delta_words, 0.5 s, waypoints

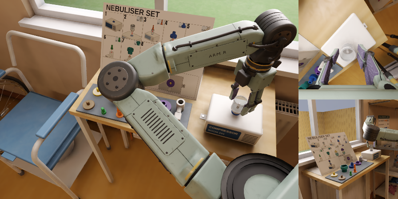R 262 521 418, -1 100 -1, 45 -1 -89, 53. Camera 647, -3 77 64, 100 4 0

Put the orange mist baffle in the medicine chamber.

R left 3 up 40 tipaway 0 close 23
